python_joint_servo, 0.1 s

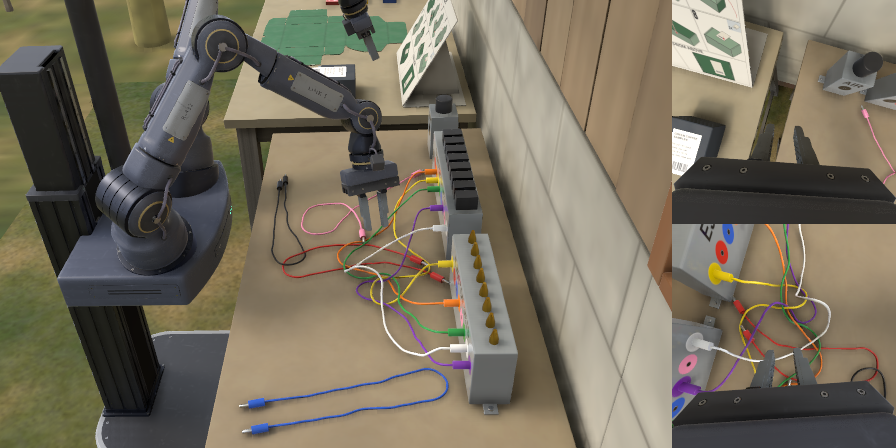R joints -49 54 -41 87 -9 54 93, 522 -108 903, 12 -33 -94, -94 -35 0, 26. L joints 45 23 28 73 -28 61 -7, 527 498 1030, 34 6 -94, 18 -98 0, 27. Torso joints 480. Base. Camera 509 -1261 1741, -5 81 -59, 100 3 -4
right.servo_j([-0.849, 0.937, -0.716, 1.522, -0.155, 0.944, 1.626])
right.gripper.move(0.026)
left.servo_j([0.781, 0.404, 0.483, 1.268, -0.481, 1.058, -0.116])
left.gripper.move(0.027)
torso.move(0.480)
base.move(0.000, 0.000, 0.000)

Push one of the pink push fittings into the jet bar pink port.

right.servo_j([-0.917, 1.026, -0.713, 1.458, -0.066, 1.036, 1.822])
right.gripper.move(0.024)
